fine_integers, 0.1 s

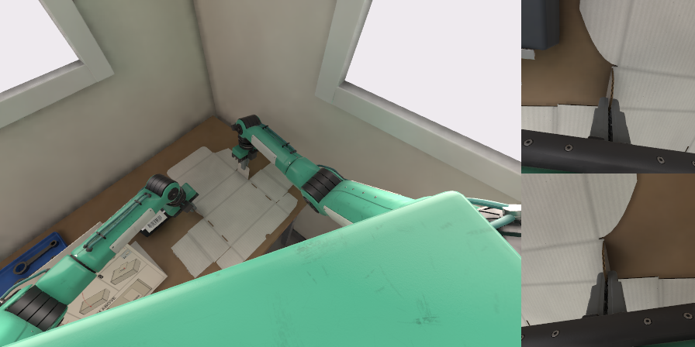R 669 -136 864, -9 17 -98, 44 -87 -19, 2. L 547 105 864, 10 -18 -98, 44 -87 21, 2. Base. Camera 123 -22 1654, 52 -18 -84, -32 -95 0
66923,-13647,86404,-28736,-6895,758,200,54745,10456,86417,28580,6862,742,200,0,0,0

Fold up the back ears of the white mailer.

66462,-12923,86401,-28666,-6861,798,290,54486,11220,86419,28597,6758,716,289,10,-4,-2
